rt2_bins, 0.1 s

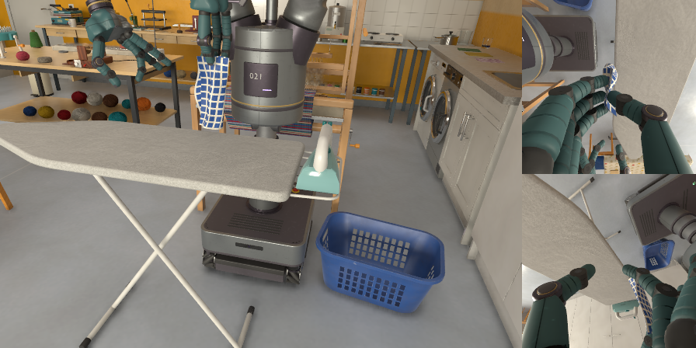R 471 -435 1045, 13 35 -93, -87 49 6, 60, tips 0 -46 232, 37 164 207, 0 43 235, -37 164 207. L 463 -104 1136, 1 0 -100, 100 0 1, 0, tips 0 11 229, 37 -13 234, 0 -18 233, -37 -13 235. Camera 1642 345 1340, -87 -19 -46, -23 97 3

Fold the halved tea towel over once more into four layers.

0 128 128 128 128 128 128 179 128 128 128 128 128 128 128 128 128 128 128 128 128 128 128 127 128 127 255 128 128 128 128 128 128 128 128 128 128 128 128
